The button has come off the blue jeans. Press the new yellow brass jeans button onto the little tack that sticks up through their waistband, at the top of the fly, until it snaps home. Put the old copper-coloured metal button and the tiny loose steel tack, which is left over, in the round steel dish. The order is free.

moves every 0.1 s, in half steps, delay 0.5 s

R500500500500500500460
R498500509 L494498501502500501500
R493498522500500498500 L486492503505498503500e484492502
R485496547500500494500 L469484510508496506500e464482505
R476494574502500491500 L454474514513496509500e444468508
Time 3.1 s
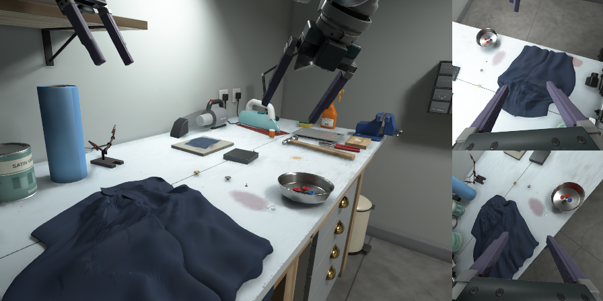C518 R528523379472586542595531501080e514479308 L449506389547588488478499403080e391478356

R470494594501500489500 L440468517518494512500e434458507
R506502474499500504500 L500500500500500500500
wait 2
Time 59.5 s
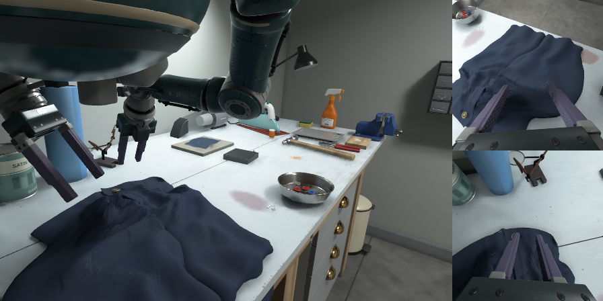C518 R440566429470587539580501560034e508516383 L443556364556583498493501400080e387527319

hold
hold
hold
hold
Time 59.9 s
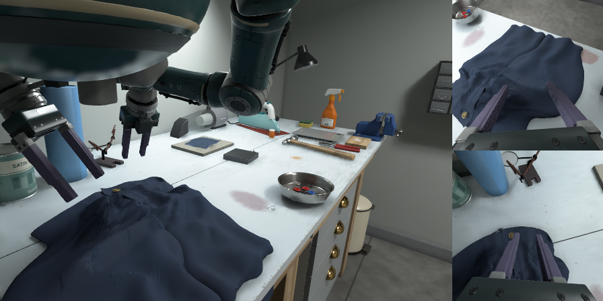C518 R442564430473588538582501557034e509514384 L443556364556583498493501400080e387527319

hold
hold
hold
hold
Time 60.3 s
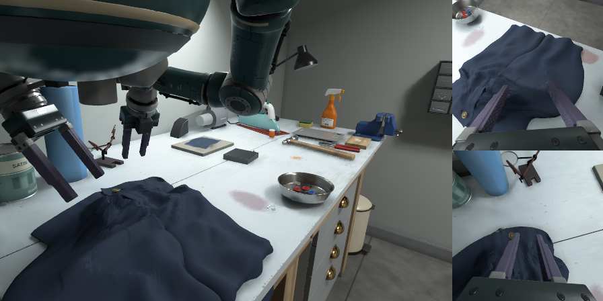C518 R442564430473588538582500557034e509514384 L443556364556583498493501400080e387527319

hold
hold
hold
hold
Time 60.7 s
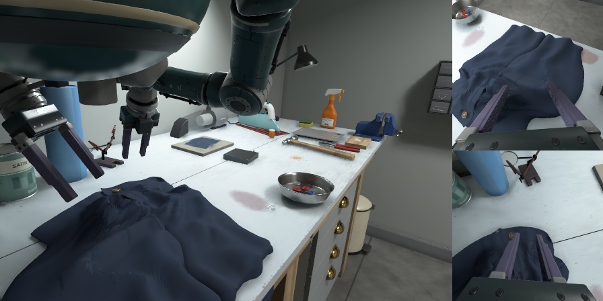C518 R442564430473588538582500557034e509514384 L443556364556583498493501400080e387527319

done
